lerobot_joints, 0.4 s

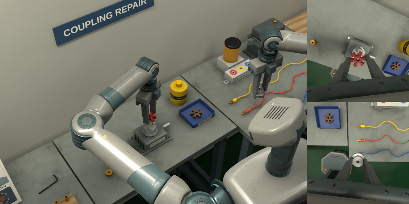R joints 100 60 -81 121 -76 103 -117, 491 -320 213, 0 0 -100, 0 -100 0, 35. L joints 100 28 -94 95 99 -90 104, 628 117 153, 0 0 -100, 61 -79 0, 53. Torso joints 679. Base. Camera -372 579 1394, 62 -30 -72, -46 -89 -3
{"right_j1.pos": 100.4, "right_j2.pos": 59.9, "right_j3.pos": -81.0, "right_j4.pos": 120.8, "right_j5.pos": -76.3, "right_j6.pos": 102.8, "right_j7.pos": -117.1, "right_grip.pos": 27, "left_j1.pos": 100.0, "left_j2.pos": 28.2, "left_j3.pos": -94.3, "left_j4.pos": 94.7, "left_j5.pos": 98.6, "left_j6.pos": -89.7, "left_j7.pos": 103.8, "left_grip.pos": 41, "t1.pos": 679.3, "forward.pos": 0.0, "left.pos": 0.0, "turn_left.pos": 0.0}

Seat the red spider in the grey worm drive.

{"right_j1.pos": 100.4, "right_j2.pos": 59.9, "right_j3.pos": -81.0, "right_j4.pos": 120.8, "right_j5.pos": -76.3, "right_j6.pos": 102.8, "right_j7.pos": -117.0, "right_grip.pos": 0, "left_j1.pos": 97.4, "left_j2.pos": 28.3, "left_j3.pos": -96.1, "left_j4.pos": 95.3, "left_j5.pos": 96.0, "left_j6.pos": -86.8, "left_j7.pos": 104.2, "left_grip.pos": 33, "t1.pos": 680.3, "forward.pos": 0.1, "left.pos": 0.0, "turn_left.pos": 0.0}
